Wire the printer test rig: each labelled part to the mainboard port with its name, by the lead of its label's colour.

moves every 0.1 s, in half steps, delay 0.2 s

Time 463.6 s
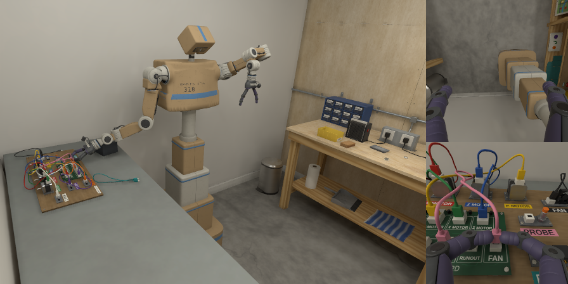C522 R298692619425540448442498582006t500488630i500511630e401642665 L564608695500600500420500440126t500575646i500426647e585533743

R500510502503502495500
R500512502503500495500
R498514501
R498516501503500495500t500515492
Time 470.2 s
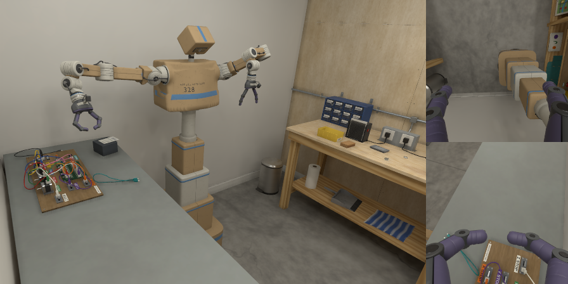C522 R368613547548579461441496419025t500479630i500521630e357560623 L564608694500600500420500440126t500575646i500426647e585533743

R502486533500492500500e481490526
R502486533500492500500e482496524
R502486533498492500500e486492521
R502484535499492498500e484496525
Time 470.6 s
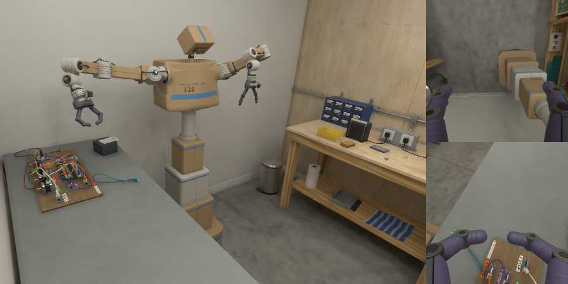C522 R368610553551578463446496416025t500479630i500521630e353558628 L564608694500600500420500440126t500575646i500426647e585533743

R499486545499494496500e477502535
R497490555498494493500e469508550
R498494559496494491500e467508560
R501502564499496489500e467510566
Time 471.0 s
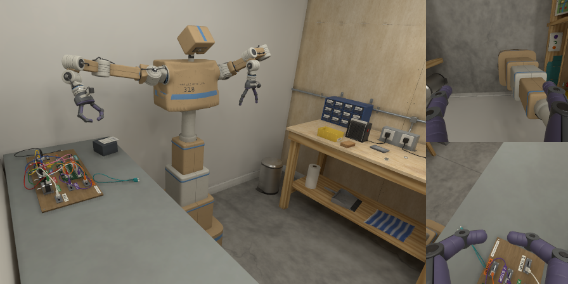C522 R367608560554577465450495414025t500479630i500521630e348559636 L564608694500600500420500440126t500575646i500426647e585533743

R504510565499496485500e471510567
R506510551501498488500e481506551
R506504534502498492500e491500529
R504500517501498496500e497496512
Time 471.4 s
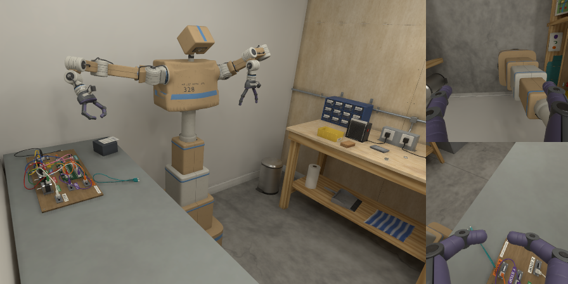C522 R368609572561571465452498412025t500479630i500521630e342561650 L564608694500600500420500440126t500575646i500426647e585533743

Re500496502
hold
hold
hold
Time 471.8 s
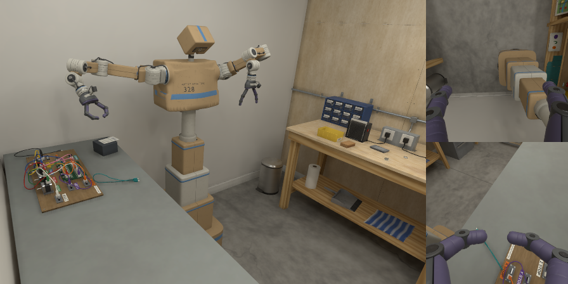C522 R368610575563570466453500412025t500479630i500521630e342560652 L564608694500600500420500440126t500575646i500426647e585533743

hold
R501494504
R503494505
R503494505
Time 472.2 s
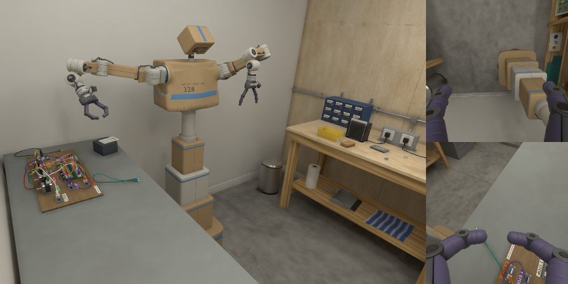C522 R368610575563570466453500412025t500479630i500521630e342560652 L564608694500600500420500440126t500575646i500426647e585533743

hold
hold
hold
B500499497
B499495487
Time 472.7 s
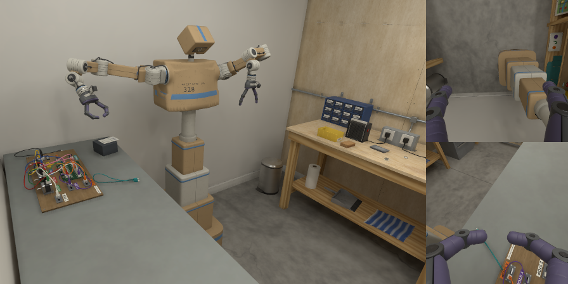C522 R369609575563570466453500412025t500479630i500521630e342560652 L564608694500600500420500440126t500575646i500426647e585533743

B498490471
B497484454
B496480442
B494477433
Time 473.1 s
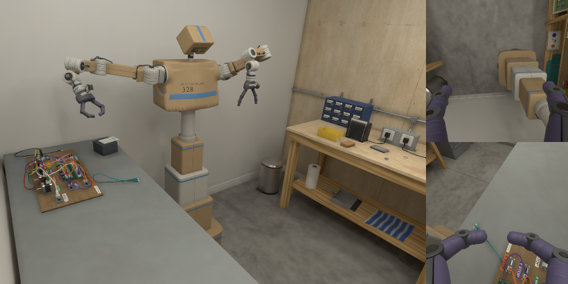C522 R355609581560570461446500416025t500479630i500521630e334560660 L559608685500600500416500446126t500575646i500426647e583533732

B494475427
B494475428
B495476430
B495480439
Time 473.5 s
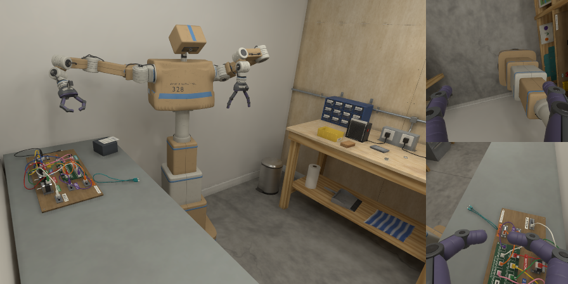C522 R320610602552570450430500428025t500479630i500521630e315560684 L540608663500600500407500464126t500575646i500426647e574533704

B496483450
B497488465
R503496503 B499494483
hold
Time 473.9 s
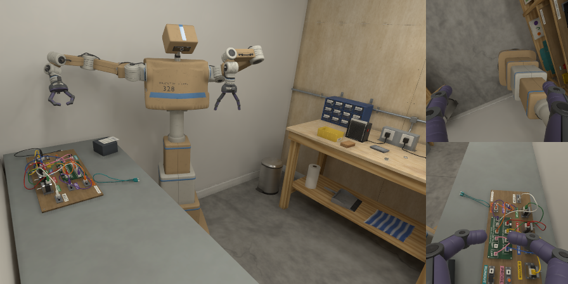C522 R297609622544570443421500439025t500479630i500521630e305560703 L525608650500600500402500478126t500575646i500426647e565533686

hold
hold
hold
hold
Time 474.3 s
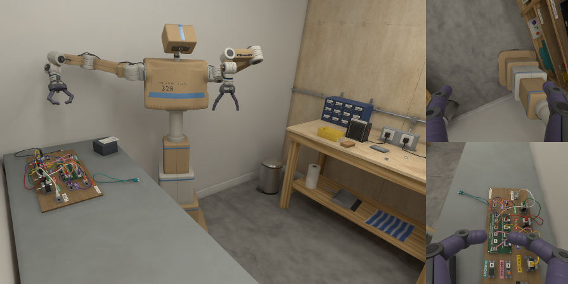C522 R297609623543570443420500440025t500479630i500521630e304560704 L525608649500600500402500479126t500575646i500426647e564533684

hold
hold
hold
R503498503 L503500503
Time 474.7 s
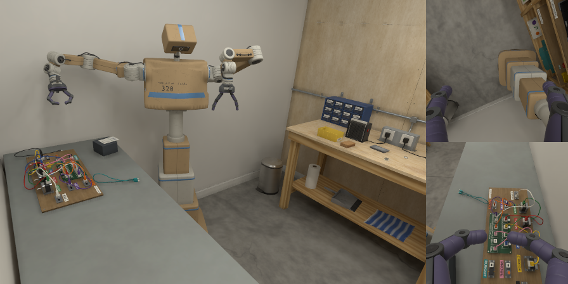C522 R296610623543570443420500440025t500479630i500521630e305560704 L524608649500600500402500479126t500575646i500426647e564533684

R501504502e499506496 L501504502e499506498
R501512502e499516496 L501514504e499516498
R501522502e499528498 L501524504e499528498
R503532503e500538498 L501534502e499536498
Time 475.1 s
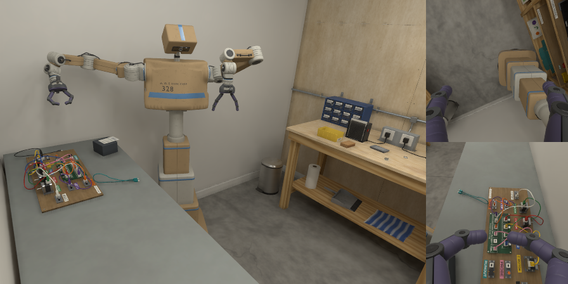C522 R296611623543570443420500440025t500479630i500521630e304561704 L524609649500600500402500479126t500575646i500426647e564534684

R503540505e500544498 L501542502e499542498
R503550505e500550500 L503552503e499548496
R501548502e499546498 L503548503e501546496
R501542502e499542498 L501544502e501544496
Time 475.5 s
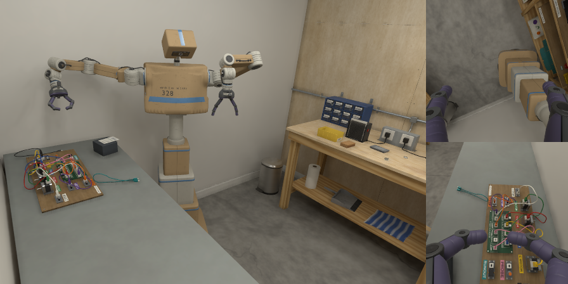C522 R296620623543570443420500440025t500479630i500521630e304570704 L524619649500600500402500479126t500575646i500426647e564543684

R501534502e500538498 L501536504e498538500
R503536505e500540498 L501538504e498540500
R503538505e500544498 L501540504e499542498
R501538502e499542496 L501540502e499542498
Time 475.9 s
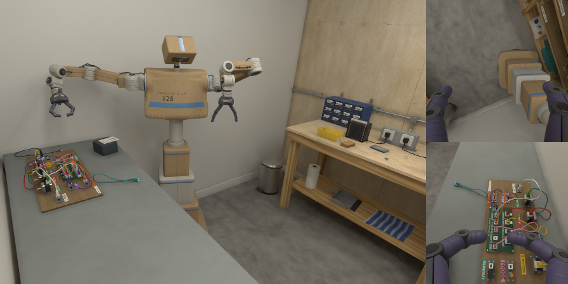C522 R296629623543570443420500440025t500479630i500521630e304579704 L524628649500600500402500479126t500575646i500426647e564552684

R502540500e499542496 L501540502e499542498
R503538503e500542498 L501540502e499542498
R503536503e500540498 L503538503e498540500
R501538502e501542496 L503540503e498542500
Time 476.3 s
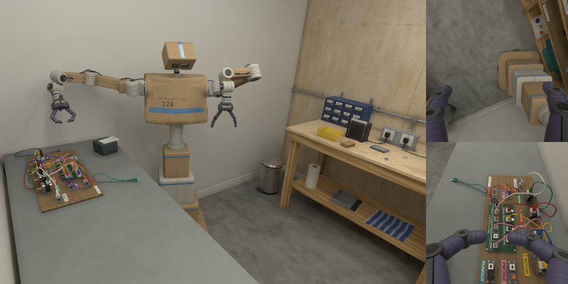C522 R297638623543570443420500440025t500479630i500521630e304588704 L524637649500600500402500479126t500575646i500426647e564561683

R501540502e499546496 L501542502e499544498
R501540502e499544498 L501542502e499544496
R501538502e500542498 L501540502e499542498
R503540503e500544498 L501542502e499544498
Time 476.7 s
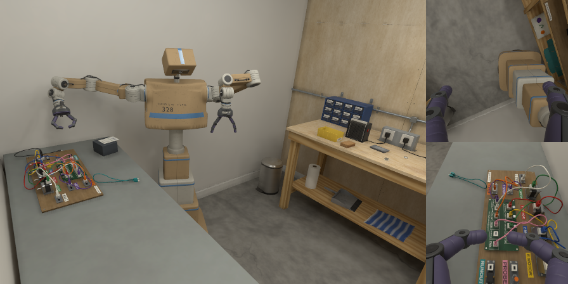C522 R296647623543570443420500440025t500479630i500521630e304597704 L524646649500600500402500479126t500575646i500426647e564570683

R503540505e500544498 L501542504e499544498
R501540504e501544496 L501542504e500544498
R501542502e501544496 L503542503e500544498
R502540500e501544496 L501542502e499544498
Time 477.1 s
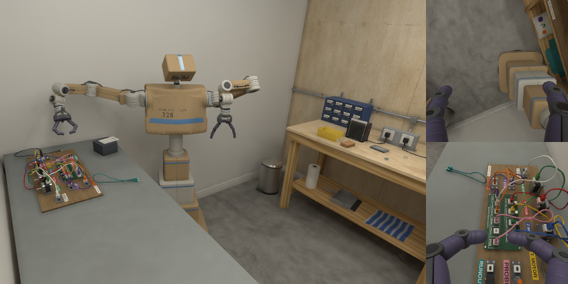C522 R296656623543570443420500440025t500479630i500521630e305606704 L524655649500600500402500479126t500575646i500426647e564579683

R501540502e501544496 L501542502e499544498
R501536504e501542496 L501536502e499542498
R503528503e501536496 L501528502e498536500
R503518503e501526496 L501520502e498526501
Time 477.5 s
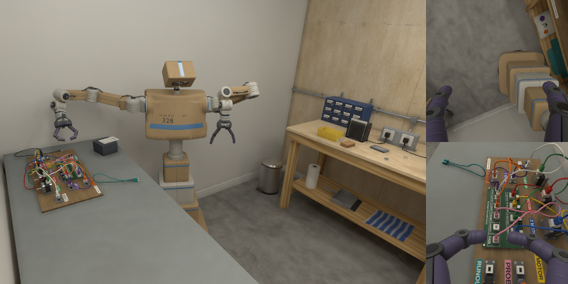C522 R296665623543570443420500440025t500479630i500521630e305616703 L524664649500600500402500479126t500575646i500426647e565588683

hold
R501500502
hold
hold
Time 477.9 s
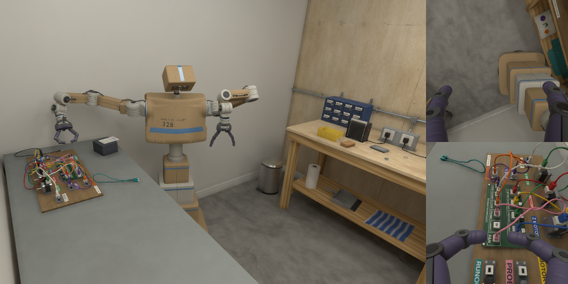C522 R297668623543570443420500440025t500479630i500521630e305619703 L524666649500600500402500479126t500575646i500426647e564591684

hold
R500500502498502500500
R497506503495502497500
R494520507493502496500e501510515
R491536510494502499500
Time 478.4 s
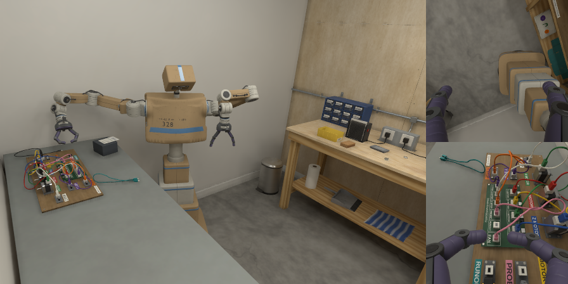C522 R296668623543569442420500440025t500479630i500521630e305620704 L524666649500600500402500479126t500575646i500426647e564591683

R495554513500500500500
R500570510503498503500
R508570502505498503500
R511560497505498503500
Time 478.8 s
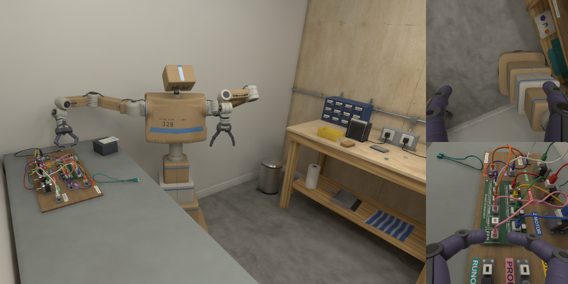C522 R295678624544567440420500441025t500479630i500521630e305624705 L524666649500600500402500479126t500575646i500426647e564591683

R510540494
R508524494
R505508497
hold
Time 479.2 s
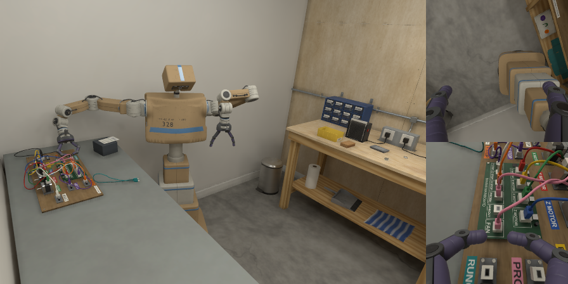C522 R296690623544569443420500439025t500479630i500521630e304628704 L524666649500600500402500479126t500575646i500426647e564591683

hold
R508506494
R514514485
R515512481
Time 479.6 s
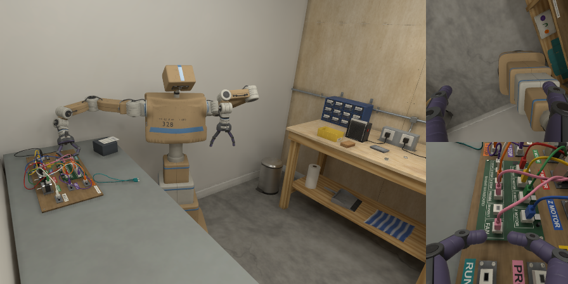C522 R297691622543570443420500440025t500479630i500521630e304628704 L524666649500600500402500479126t500575646i500426647e564591683

R514506485
R511502490
R505498495
hold
